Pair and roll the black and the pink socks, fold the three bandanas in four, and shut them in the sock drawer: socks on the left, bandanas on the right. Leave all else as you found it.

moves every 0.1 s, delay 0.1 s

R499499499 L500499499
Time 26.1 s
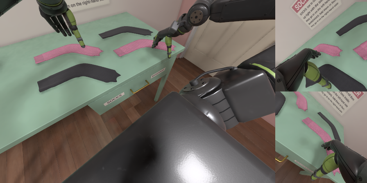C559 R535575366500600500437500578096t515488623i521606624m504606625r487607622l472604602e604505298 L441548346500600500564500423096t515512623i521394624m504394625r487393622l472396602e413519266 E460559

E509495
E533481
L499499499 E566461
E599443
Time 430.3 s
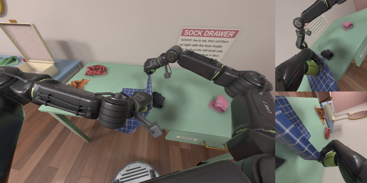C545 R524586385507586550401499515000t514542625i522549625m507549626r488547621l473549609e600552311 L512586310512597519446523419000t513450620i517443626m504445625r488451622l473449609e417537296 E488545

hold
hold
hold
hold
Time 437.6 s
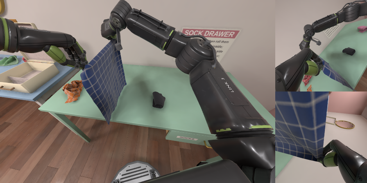C545 R469536402513556582401500515000t514542625i522549625m507549626r488547621l473549609e548529323 L456536319517595525448530421000t513450620i517443626m504445625r488451622l473449609e376529252 E488545

R505502499499500500500 L506501498
R509504498 L510504498499500501500
R515508497498500501500 L515508498497500502500
R519512496497500501500 L519511498496500503500
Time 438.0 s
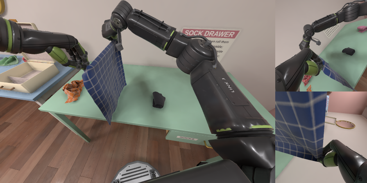C545 R471537401513556582401501515000t514542625i522549625m507549626r488547621l473549609e550529323 L458537319517595525447530420000t513450620i517443626m504445625r488451622l473449609e377529253 E488545

R521514496497500501500 L521513497496500503500
R521514495497500501500 L521514496497500502500
R520514495497500501500e521505500 L519514496498500501500
R519515496497500500500 L518514496
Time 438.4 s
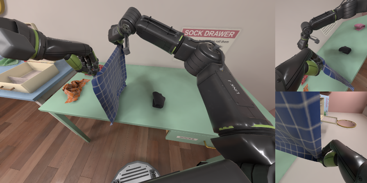C545 R478543400512560579401500515000t514542625i522549625m507549626r488547621l473549609e559533324 L465543318513597519447523419000t513450620i517443626m504445625r488451622l473449609e380527259 E488545

R518515496497500500500 L518515496e506498510
R518515497496500500500 L518515497e506498510
R518515497496500501500 L518515497
R518515497497499501500 L518515497
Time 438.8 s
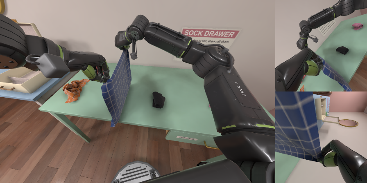C545 R486550399512564576401500515000t514542625i522549625m507549626r488547621l473549609e567535323 L473550317513597519446522419000t513450620i517443626m504445625r488451622l473449609e383526264 E488545

R517515497498500500500 L517515496
R517515497497500500500 L517515496
R517514496497500500500 L517515496
R517514496497500501500 L517515496
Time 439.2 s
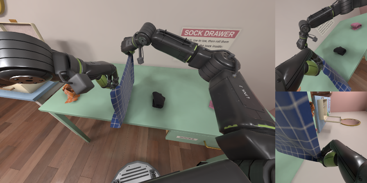C545 R492556397511566574401500515000t514542625i522549625m507549626r488547621l473549609e574539322 L479556316513597518446522419000t513450620i517443626m504445625r488451622l473449609e387526270 E488545

R518515497497500501500 L517515496
R518514497497500500500 L517514497
R517514497497500500500 L518514497
R517514497497500501500 L518515496
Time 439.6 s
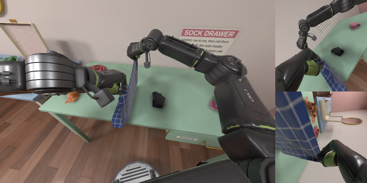C545 R500564396511570570401500515000t514542625i522549625m507549626r488547621l473549609e581543321 L488564315512597518446522419000t513450620i517443626m504445625r488451622l473449609e392528276 E488545

R517514497497500501500 L517515496e514502514
R517514497498500500500 L517514496
R517514496498500500500 L517514496
R517514496497500500500 L517514496
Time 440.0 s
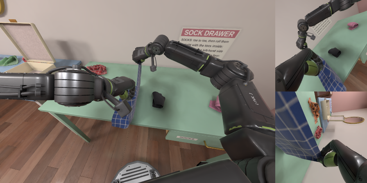C545 R508571395510573568401500515000t514542625i522549625m507549626r488547621l473549609e587546318 L495570314512597519446522419000t513450620i517443626m504445625r488451622l473449609e399528283 E488545

R517513497497500500500 L517514496
R517514497497500500500 L517514496
R517514497498500501500 L517515496
R517514497498500501500e512504493 L516515496
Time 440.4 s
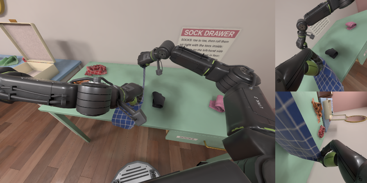C545 R515577394510576564401500515000t514542625i522549625m507549626r488547621l473549609e593550315 L503577312512597518446522419000t513450620i517443626m504445625r488451622l473449609e407531290 E488545

R516514496497500500500 L516514496
R515512497497500500500 L516513496
R512510497 L512511497
R508506498499500500500 L508506497
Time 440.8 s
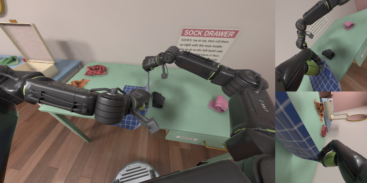C545 R523584393509578562401500515000t514542625i522549625m507549626r488547621l473549609e598552312 L510584311512598519446522419000t513450620i517443626m504445625r488451622l473449609e415536295 E488545

R503502498
L499500498
hold
hold
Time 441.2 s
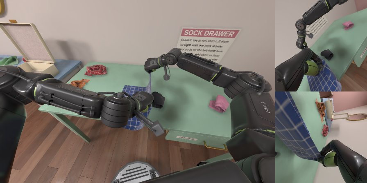C545 R525586392509579561401500515000t514542625i522549625m507549626r488547621l473549609e599553311 L513586311512597519446522419000t513450620i517443626m504445625r488451622l473449609e417537296 E488545

L500499499
hold
hold
hold
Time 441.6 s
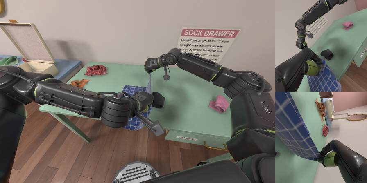C545 R525586392509579561401500515000t514542625i522549625m507549626r488547621l473549609e599553311 L513586311512597519446522419000t513450620i517443626m504445625r488451622l473449609e418537297 E488545

hold
hold
R497500499 L496500499
R493502500 L492502500
R488504500499501499500 L487505500501499499500
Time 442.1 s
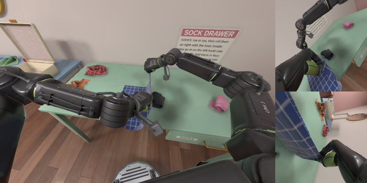C545 R524587393509579561401500515000t514542625i522549625m507549626r488547621l473549609e599553311 L512586311512597519446522419000t513450620i517443626m504445625r488451622l473449609e417537296 E488545

R484506500 L483507500502498499500e485505494
R482506500499501498500 L481507501501498499500
R483507500498501498500 L482507501501498500500
R483507501 L482508501501498500500
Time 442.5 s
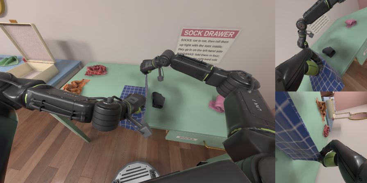C545 R519590393511580559401502516000t514542625i522549625m507549626r488547621l473549609e594554314 L506589312513597520449524418000t513450620i517443626m504445625r488451622l473449609e411540294 E488545

R484507501499501499500 L483508501501498499500
R484507501499501498500 L483509501502497499500
R483508500499501498500 L482509501502497499500
R483510501499502498500 L482510501503497499500
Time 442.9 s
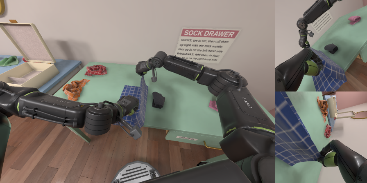C545 R512593394514581557402504518000t514542625i522549625m507549626r488547621l473549609e588555318 L499593313513596523452526416000t513450620i517443626m504446625r488451622l473449609e404544290 E488545

R483510501498502498500 L483511501504497499500e487510490
R484510501498502498500 L484511500504496498500
R485511501499501498500 L485511500503496498500
R485511501499501498500 L485512501503497498500
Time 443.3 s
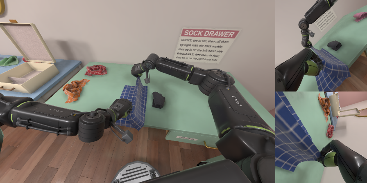C545 R505598395518582555402508520000t514542625i522549625m507549626r488547621l473549609e580556321 L491598314514595528457532416000t513450620i517443626m504446625r488451622l473449609e397549286 E488545

R485511501499502498500 L485512501504497498500
R485511501499502497500 L485512500504496498500
R485511501498502497500e479501504 L485512501504496499500
R485512501498502498500e480500503 L485513501504496499500
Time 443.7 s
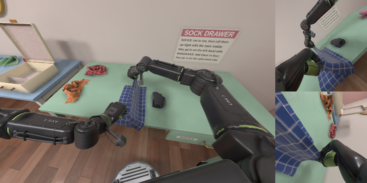C545 R498605396523582552403513523000t514542624i522549625m507549626r488547621l473549609e572558323 L484604315515593535463538415000t513450620i517443626m504446625r488451622l473449609e392556280 E488545

R486512501499502498500 L486513500504496498500
R487512501499502497500 L487513500505496498500
R487512501498502496500 L487513501505496498500
R488513501498502496500 L487514501505496498500e493514486
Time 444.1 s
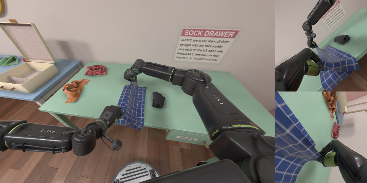C545 R492610397528583549405517526000t514542624i522549625m507549626r488547621l473549609e563558325 L478610316515590542469544416000t513450620i517443626m504446625r488451622l473449609e387563274 E488545

R488514500498502497500 L487514500506495498500e494514487
R488514500498502497500 L487514500506495499500
R488512501498502497500 L488514500506495499500l500501500
R488513501498503496500 L488515500506495498500
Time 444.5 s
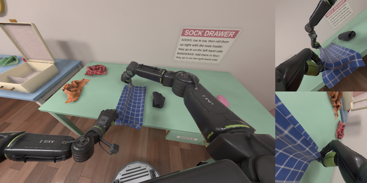C545 R487617398534583545407523528000t514542624i522549625m507549626r488547621l473549609e553560325 L472616317514585550476552418000t514450620i517443626m504446625r488451622l473449609e384570267 E488545

R489514501498503495500 L489515500507495498500
R490515501497503494500 L489516499508494498500
R491514502497504494500 L491517498510494498500
R493510501498503496500 L494513498508495499500e504515495
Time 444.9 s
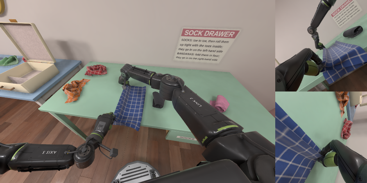C545 R482624399543582539410532531000t514542624i522549625m508549626r488547621l473549609e538563323 L467623317512579560485561423000t514450620i517443626m504446625r488451622l473450609e384577261 E488545

R496506499499502497500 L497508498505496499500e504509499
R500503499 L500503499503498500500
Lt505478488
hold
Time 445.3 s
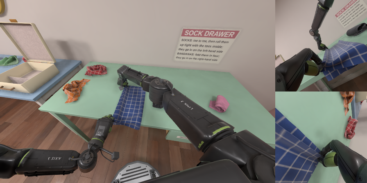C545 R481627399547581536413536533000t514542624i522549625m508550626r488547621l473549609e527564319 L465627317510574566489567427000t514451621i517443626m504446625r488451622l473450609e385583260 E488545

hold
hold
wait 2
R503498498 L502499500
hold
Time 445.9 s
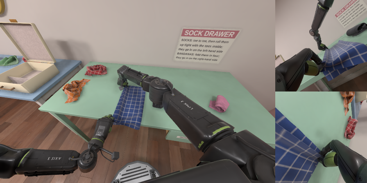C545 R481627399547581536413536533000t514542624i522549625m508550626r488547621l473549609e527564319 L465627317510574566488567427000t514450621i517443626m504446625r488451622l473450609e385582260 E488545

hold
hold
Rt505531485i497483492m497490494r500501500l500501500 Lt505481490i503520491m500507496l500499500
R502498498t503517492i499492496m497495496r500505501l499504500 L501498499t503494497i503513495m500502498r500496500l499495500
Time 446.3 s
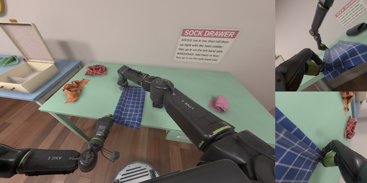C545 R481626399547581537413536533000t514542624i522549625m508550626r488547621l473549609e528564319 L466627318510574566488567427000t514450621i517443626m504446625r488451622l473450609e385583260 E488545

R504498498t501500499i499507501m498505499r500507500l499511501 L501498498t501509502i503503498m500497500r500493500l500493500
R505497497t501496500i499506500m501506499r500508500l499509500 Lt500516504i501497499m500493501r500493500l500491500
R505496497t502489500i499512500m501511499r500511500l500509500 Lt499519504i501496499m500492501r500492500
R504496497i499508499m500508500r500507500l501504499 L501498499t500516503i501494500m500493501r500492500l500492500
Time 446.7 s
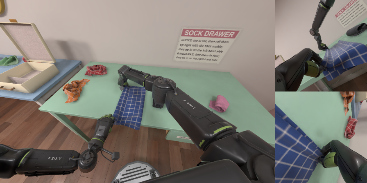C545 R482626398547581537413536533000t514541624i521555626m504555625r488554621l472558610e530564320 L466627317510574566488567427004t515461623i520442625m504442625r488444622l473442609e385583260 E488545

R503497497t501491500i499508499m500508500r500508500l501507500 Lt500508501i501495501m500495500r500492500l500493500
Rt500494500i500505500m500505500r500506500l500506500 L500498498t500504500i500495501m500496500r500493500l500493500
R500497498500498503500m500503500l500505500 L499498494502501499500i500496500m500497499r500495500l500495500
R498496499502497505500i500502501m500502501r500503500l500503500 L498499490503501499500t500502500i500496500m500496500r500496500l500496500
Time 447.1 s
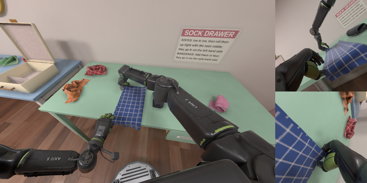C545 R482625398546581537412535533019t515530624i521564625m504564625r488564621l472566609e532563321 L465626317510574567488567427022t515472625i521435626m504435626r488435622l473433609e385582259 E488545

R495496499503496507500m500501500 L498499486503502499500t500503500i500496500m500496500r500496500l500496500
R492496499503495509500t500499500i500501500m500502500r500502500l500502500 L497499485504502499500t500504500i500496500m500495500r500496500l500495500
R493492498503494510500m500501500r500501500 L497499485504502500500m500497500
R495489498503494510500t500499501i500501500m500501500r500501500 L498500486504502500500t500503500i500497500m500497500r500497500l500497500e496500492
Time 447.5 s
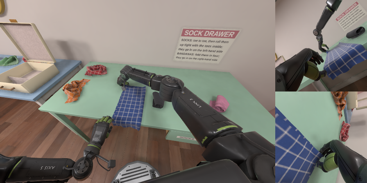C545 R479624398534584543407524528023t515528624i521566625m504566625r488566621l472568609e539564322 L464626311513570570488571431030t515475625i521431626m504430625r488430622l472428609e383583255 E488545

R498486497503495510500i500501500 L499500487504502499500e496499494
R499485497503495509500t500499500m500501500r500501500 L499501488503502499500t500503500i500498500m500498500r500498500l500498500
R500484497503495509500t500499500 L499501488503502500500
R500485496502495508500 L499501489503502500500i500499500m500499500r500499500
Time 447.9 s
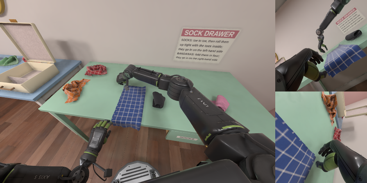C545 R477618398518585549403509520025t515527624i521567625m504567625r487567621l472569609e548565324 L463626306516566573486575435035t515478625i521428626m504428625r488427622l472425609e381583251 E488545

R500488496502496506500e513498501 L500501491502502500500
R500492497501497504500e507497501 L501501494
R501495499 L501500497
R501498500500500501500
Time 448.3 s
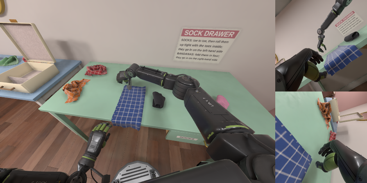C545 R476614397509585552401501515026t515527624i521567625m504567625r487568621l472569609e555564324 L462627303518564574485576437037t515479625i521428626m504427625r488427622l472425609e380583249 E488545

hold
hold
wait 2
R504496495499500502500i500501500l500501500
R508493490497500505500t500499500m500501500r500501500
